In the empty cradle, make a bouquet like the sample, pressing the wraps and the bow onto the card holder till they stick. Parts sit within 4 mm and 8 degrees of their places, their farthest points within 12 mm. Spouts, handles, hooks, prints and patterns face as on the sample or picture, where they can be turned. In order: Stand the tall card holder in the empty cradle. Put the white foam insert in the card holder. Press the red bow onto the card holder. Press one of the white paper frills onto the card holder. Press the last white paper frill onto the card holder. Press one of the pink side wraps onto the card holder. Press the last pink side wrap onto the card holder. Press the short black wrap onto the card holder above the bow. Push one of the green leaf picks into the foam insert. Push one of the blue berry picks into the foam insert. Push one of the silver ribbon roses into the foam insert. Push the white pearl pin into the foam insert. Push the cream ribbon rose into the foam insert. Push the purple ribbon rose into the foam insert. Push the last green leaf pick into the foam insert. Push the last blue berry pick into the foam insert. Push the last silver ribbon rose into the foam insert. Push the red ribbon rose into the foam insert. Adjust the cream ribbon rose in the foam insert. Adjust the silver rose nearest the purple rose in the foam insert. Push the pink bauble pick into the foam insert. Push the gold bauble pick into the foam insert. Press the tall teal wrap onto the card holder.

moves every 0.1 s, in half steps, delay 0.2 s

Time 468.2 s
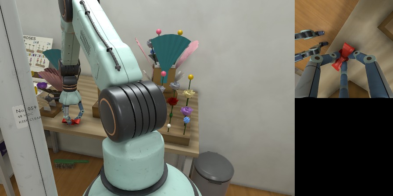C529 R425648460499599488511513599022t500481646i516510645m484510645e454518422

Rt500502500
R500498500
Rm501499500
Ri498499500
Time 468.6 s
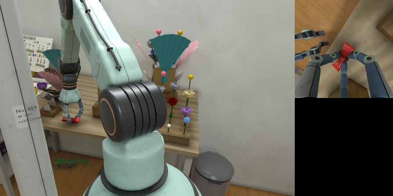C529 R425646460499599488511512599022t500481646i516510645m484510645e455516421

Rm501499500
Rt500502500
Rt500502499i499499499m501499499
Rt500503499m502498499
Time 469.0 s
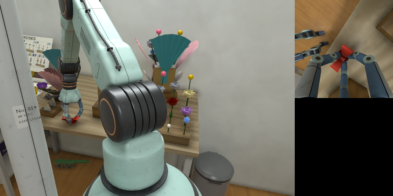C529 R425645460499599488511512599020t500482646i515509645m485509645e455516421

Rm502498500
R500498500i499499500
R500488500
R500478500
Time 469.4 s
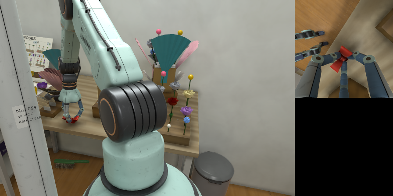C529 R425645460499599488511513599018t500482646i514509645m485509645e455516421

R502472500503502504500t500501500i500499500m501499499
R504470499506506507500m500499500
R508480498513508512500i501500501
R510494498521510514500t500501500m499500500
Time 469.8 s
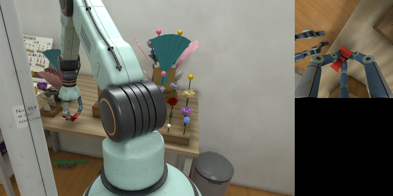C529 R425641460498599489511512599018t500482646i514509645m485509646e456513420

R516504497525512513500i501501501
R520506496529514512500i501500500
R525504495533514510500
R529502494534514507500t500500499
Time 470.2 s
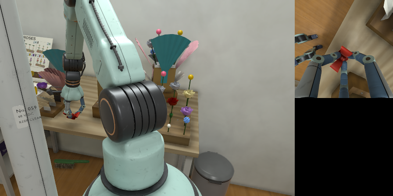C529 R427639460488599503518499598019t500482647i515509646m485509646e460506416

R533502493533512503500
R535500491535510499500
R539498490534510495500
R541494492533510491500t500502500i499499500m501499500
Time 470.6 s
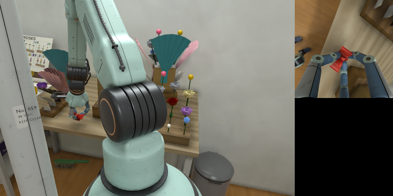C529 R432640460484595525528480594020t500482646i515509646m484509646e461501412

R540492494534508487500t500503500i497498499m502498499
R542490496534506485500
R543488500534506485500i499499499
R543488501533508483500m501499500
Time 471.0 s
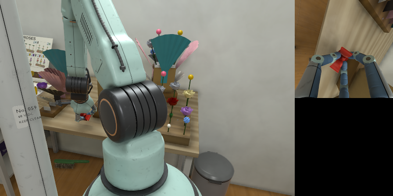C529 R442639459492585552532453582019t500482646i515509646m485509646e458501410

R539486502531508481500i501500500m500499500
R540484504531506480500i501500501
R538484507531506480500t500501499i501500501
R538484507531506480500m499500500
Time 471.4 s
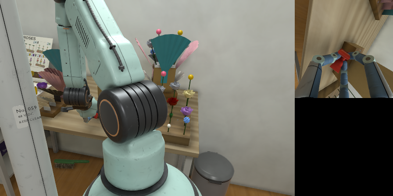C529 R451635459504570571529431566018t500483646i514509645m485509646e453505410

R534482507529504480500
R531482510526504478500t500501500
R525486513521504482500
R520490516516502487500
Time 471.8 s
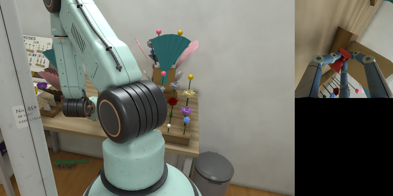C529 R460631461516551584519415548019t500483646i515509646m485509646e448512413

R514492518511502492500
R509496514
R504498509504500497500
R501500506
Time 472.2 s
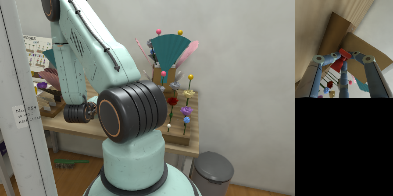C529 R465628465523539589510408537019t500483646i515509646m484510646e446517416

hold
R500500502
hold
hold
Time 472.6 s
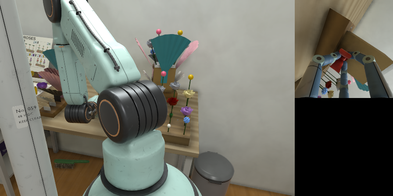C529 R465628466523537590509407536019t500483646i515509646m484510646e447518417

hold
R500500502496498501500
R503502504494498501500
R506502507491496504500
R504502511487494505500
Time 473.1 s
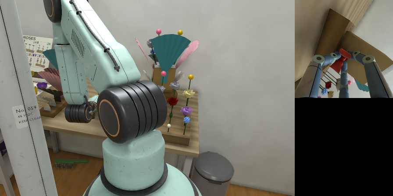C529 R465628466523537590509407536019t500483646i515509646m484510646e447517417

R505502513486496503500
R504502511488496502500
R504502511
R502500510
